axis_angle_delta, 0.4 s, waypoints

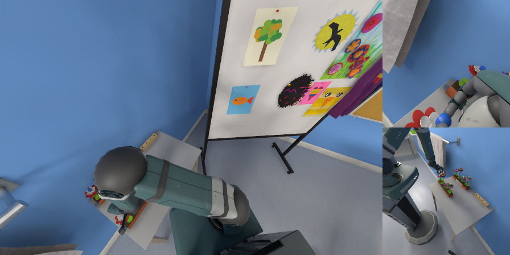R 236 463 163, -10 11 -99, 56 83 4, 5, tips 18 32 106, 18 60 108, 6 44 63. Base. Camera 15 148 962, 64 -21 -74, -32 -95 0

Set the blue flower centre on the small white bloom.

position: 0.0 0.0 -0.8; rotation: 0.62 0.63 0.47 0.1; gripper: 0.0; thumb: 0.0 0.3 -0.2; index: 0.1 -0.6 -0.3; middle: 0.0 -0.1 0.1
base: 0.0 0.0 0.0
